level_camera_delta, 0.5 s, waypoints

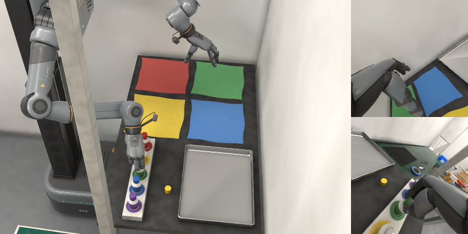R -109 1387 1021, 2 100 -1, 9 -2 -100, 15, tips 17 30 123, 25 61 124, 6 63 123, -13 42 57. L 130 1148 1366, 0 100 0, -100 0 9, 96, tips 17 13 122, 29 -106 123, 6 -107 125, -18 -107 121. Base. Camera 1492, 2 74 68, 100 -2 0

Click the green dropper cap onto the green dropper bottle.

R498497501502500501486t503526490i499487496m500488496r500499500 L501500499500500500500
